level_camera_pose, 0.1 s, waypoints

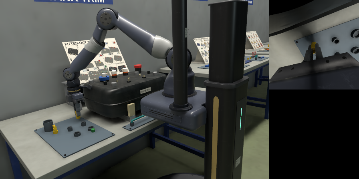R -340 403 1069, 0 100 1, 64 1 -77, 11. Base. Camera 447, -2 26 96, 100 7 0
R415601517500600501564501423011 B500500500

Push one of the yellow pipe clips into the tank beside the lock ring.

R416588518500600501575500434000
